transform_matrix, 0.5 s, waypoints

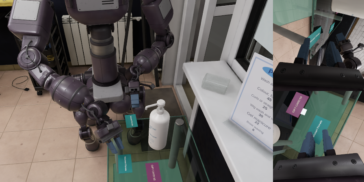R 723 7 748, 64 35 -69, 49 -87 1, 21. L 460 127 730, 88 -8 -47, 47 -10 88, 39. Camera 1250 -7 1480, -76 14 -64, 18 98 0
right matrix: 0.594 0.493 0.636 0.723 0.346 -0.870 0.351 0.007 0.727 0.011 -0.687 0.748; gripper: 0.021
left matrix: 0.118 0.466 0.877 0.460 0.992 -0.103 -0.079 0.127 0.054 0.879 -0.475 0.730; gripper: 0.039

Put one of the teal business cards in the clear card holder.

right matrix: 0.594 0.493 0.636 0.723 0.346 -0.870 0.352 0.006 0.727 0.011 -0.687 0.748
left matrix: 0.026 0.535 0.844 0.459 1.000 -0.023 -0.015 0.103 0.011 0.844 -0.536 0.703
